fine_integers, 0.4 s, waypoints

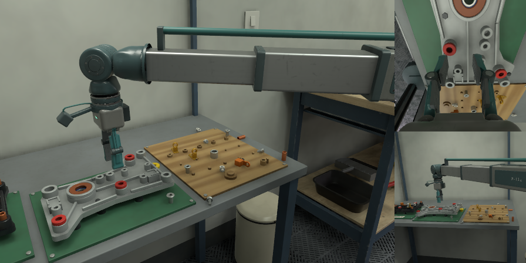R 724 -533 119, 0 0 -100, 1 -100 0, 40. Base. Camera 916 139 464, -50 -78 -38, -84 55 -1
72438,-53287,11909,-31406,-183,-40,3980,0,0,0

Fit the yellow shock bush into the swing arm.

57237,-61394,6889,-31425,-114,14,3982,-13,-2,0
